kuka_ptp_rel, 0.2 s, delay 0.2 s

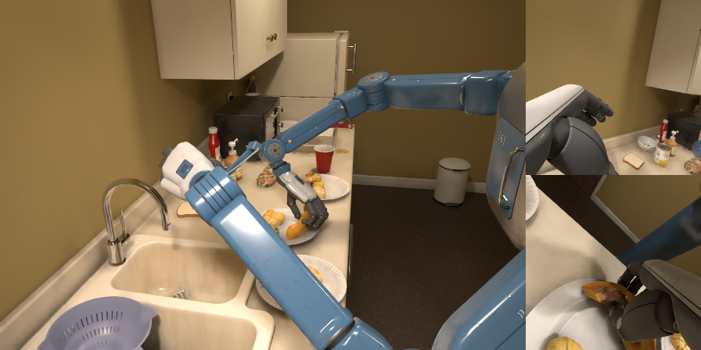R joints 82 44 -105 81 -69 88 33, 677 -316 37, 14 13 -98, -99 5 -13, 8, tips 29 88 161, 33 116 149, 7 120 157, -19 111 150, -45 97 129. L joints 42 28 -20 96 81 -53 16, 833 77 390, 3 -84 -55, -87 24 -42, 136, tips 21 15 175, 30 -148 177, 6 -149 178, -18 -150 173, -40 -147 146. Torso joints 539. Camera 506 887 759, 21 -89 -40, -97 -22 -3

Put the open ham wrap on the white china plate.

R: PTP_REL {A1 -0.01, A2 0.06, A3 0.00, A4 -0.05, A5 -0.02, A6 0.03, A7 -0.11}
R: GRIP(0.0)
